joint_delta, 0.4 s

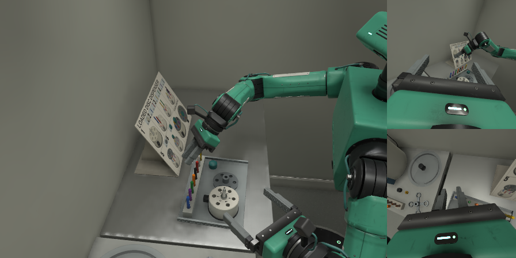R joints 75 4 -69 98 -132 80 52, 591 184 1069, 48 46 -74, 58 -80 -12, 25. L joints 0 36 66 137 -72 83 -15, 357 427 1217, 80 -59 -7, -60 -80 -3, 110. Torso joints 635. Base. Camera 330 859 1777, 26 -73 -63, -95 -31 -2

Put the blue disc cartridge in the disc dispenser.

R447490402525347498577500 L500500499500500500500500 B500500500
